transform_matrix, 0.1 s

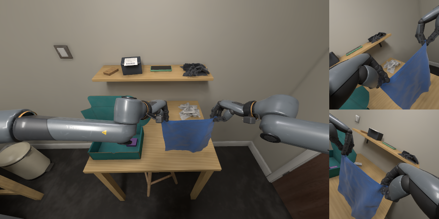R 508 -220 1067, 11 31 -94, 91 34 22, 0, tips 16 46 120, 24 54 124, 6 54 124, -13 49 121. L 511 -4 1066, 11 -32 -94, -92 33 -22, 0, tips 13 -51 121, 23 -44 122, 6 -57 129, -13 -47 121. Base. Head 0 42. Camera 134 0 1461, 74 0 -67, 0 -100 0
right matrix: -0.389 0.915 0.109 0.508 0.888 0.341 0.310 -0.220 0.246 0.217 -0.945 1.067; gripper: 0.000; thumb: 0.016 0.046 0.120; index: 0.024 0.054 0.124; middle: 0.006 0.054 0.124; ring: -0.013 0.049 0.121
left matrix: -0.375 -0.920 0.111 0.511 -0.891 0.326 -0.315 -0.004 0.254 -0.217 -0.943 1.066; gripper: 0.000; thumb: 0.013 -0.051 0.121; index: 0.023 -0.044 0.122; middle: 0.006 -0.057 0.129; ring: -0.013 -0.047 0.121
base: 0.000 0.000 0.000
head: 0.000 0.734

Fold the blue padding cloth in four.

right matrix: -0.390 0.915 0.109 0.508 0.888 0.341 0.309 -0.220 0.246 0.217 -0.945 1.067; thumb: 0.020 0.063 0.112; index: 0.023 0.039 0.117; middle: 0.006 0.046 0.120; ring: -0.013 0.050 0.121
left matrix: -0.375 -0.920 0.110 0.511 -0.892 0.326 -0.314 -0.004 0.253 -0.216 -0.943 1.066; thumb: 0.020 -0.072 0.110; index: 0.022 -0.034 0.117; middle: 0.006 -0.038 0.119; ring: -0.013 -0.048 0.121
head: -0.002 0.733
